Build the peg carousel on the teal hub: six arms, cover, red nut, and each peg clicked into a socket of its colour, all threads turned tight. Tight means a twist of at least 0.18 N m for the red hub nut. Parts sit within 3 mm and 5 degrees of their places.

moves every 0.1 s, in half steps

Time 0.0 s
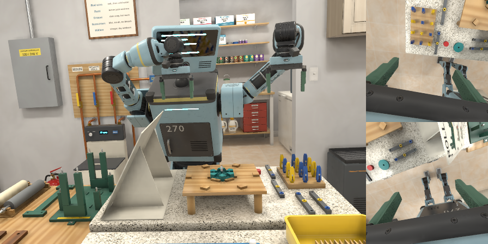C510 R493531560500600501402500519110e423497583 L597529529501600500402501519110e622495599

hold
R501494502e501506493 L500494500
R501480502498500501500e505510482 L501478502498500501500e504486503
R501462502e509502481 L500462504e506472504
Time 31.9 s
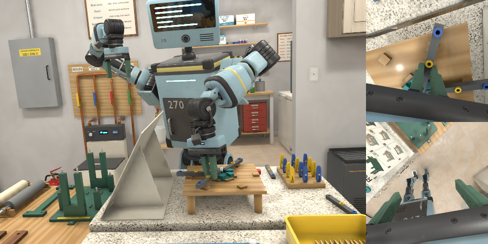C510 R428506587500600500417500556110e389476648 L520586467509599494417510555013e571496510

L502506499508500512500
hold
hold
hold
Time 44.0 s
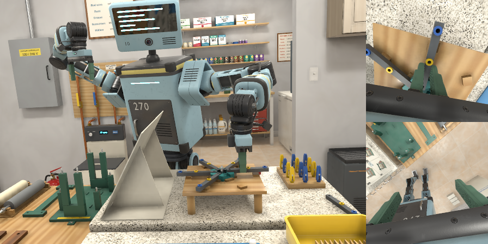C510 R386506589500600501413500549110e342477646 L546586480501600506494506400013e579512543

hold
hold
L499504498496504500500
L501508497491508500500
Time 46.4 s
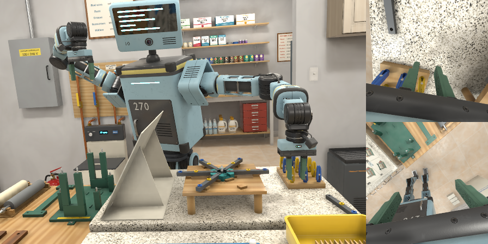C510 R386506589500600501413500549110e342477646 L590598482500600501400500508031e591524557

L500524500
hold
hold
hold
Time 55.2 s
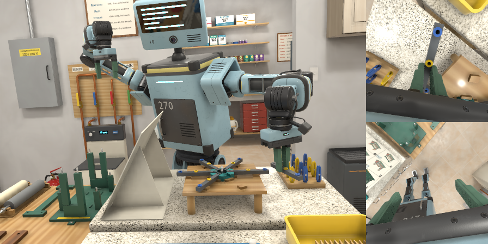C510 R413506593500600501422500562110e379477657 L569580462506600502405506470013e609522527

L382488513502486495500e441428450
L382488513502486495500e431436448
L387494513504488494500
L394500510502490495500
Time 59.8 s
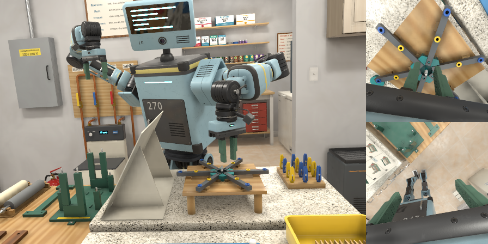C510 R399506592500600501417500555110e360477652 L534575476501600500412501452028e585504531

L499500498 B509470523
B508473519
B506478515
B504485511
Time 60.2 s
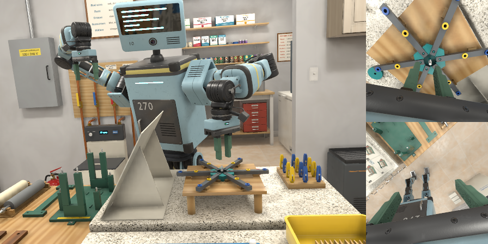C510 R389506591501600501413500550110e347477648 L530575483501600500416501446028e579504540

B502492506
hold
hold
hold
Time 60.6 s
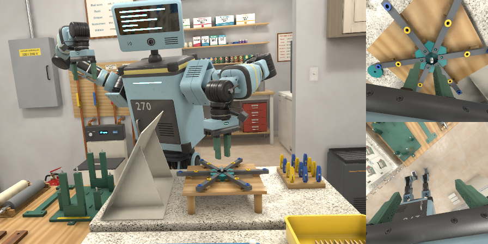C510 R389506590500600501413500549110e345477648 L531575484501600500416501446028e578504542

hold
hold
hold
hold
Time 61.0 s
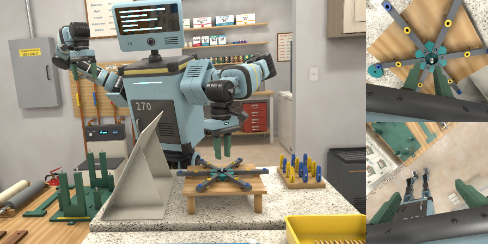C510 R389506590500600501413500549110e345477648 L531575484501600500416501446028e578504542

hold
L509506524500500500540
L520512552500500500540
L532520582500498500540
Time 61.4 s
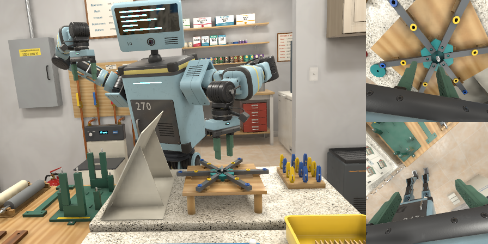C510 R388506590501600501413500549110e345477648 L533576489501600500416501446047e583508546

L539524601500498500528
L543528610
L544530612e545644600
L543532615502498499500e530626610
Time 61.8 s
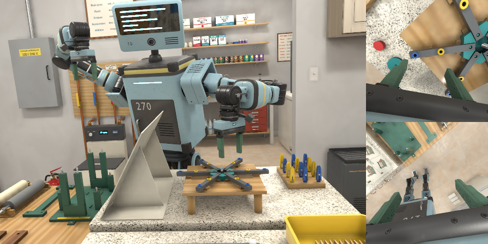C510 R389506590501600501413500549110e345477648 L541582512500600500416500445075e597535565

L545534614e520600619
L539552601501498497500e521550614
L533572584e520508599
L521572550e513496565
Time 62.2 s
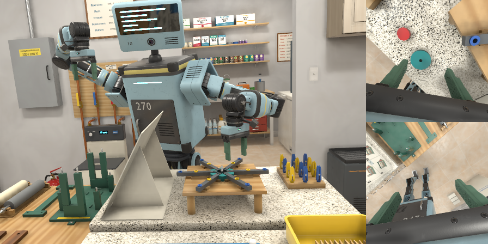C510 R389506591501600500413500549110e345477648 L549593534500600500417500444075e601548589

L509560518e504498527
L504536503
hold
hold
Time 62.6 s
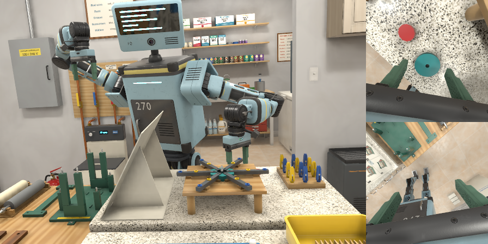C510 R389506590500600501413500549110e345477648 L550601536501600500417501444075e602548593

hold
L495514503
L493528503
L495534503
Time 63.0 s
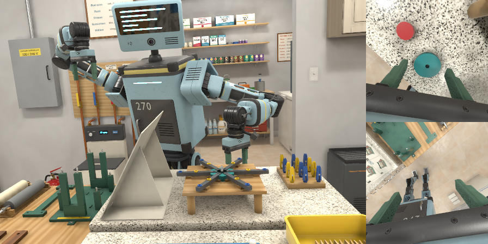C510 R389506590500600501413500549110e345477648 L549604537501600500417501444075e602549593

L498532501500498500460
L500520500500498500460
L500506500500500500460
L500500500500500500460
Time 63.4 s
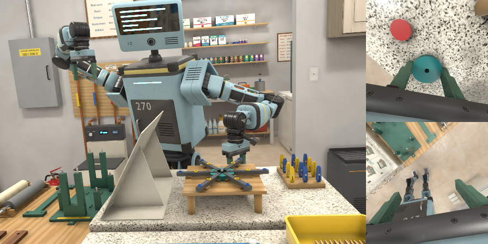C510 R389506590500600501413500549110e345477648 L549609537501600501417501444055e601549593

L500496500500500500490
L500476500500500500490
L500452500500500500490
L500426500
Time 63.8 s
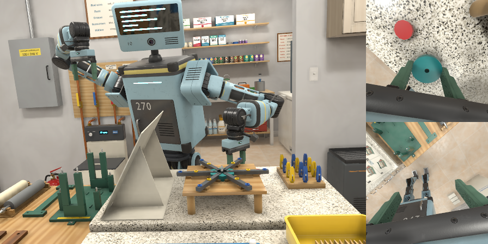C510 R389506590500600501413500549110e345477648 L549603537501600500417501444055e601549593

L498406496
L490402478e504476456
L481412454
L471438423
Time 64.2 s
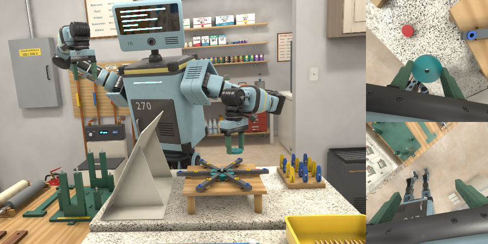C510 R389506591500600500413500549110e345476648 L547584532501600500417501444055e601544584

L465466402501500502500
L461482393
L459488393
L459490393
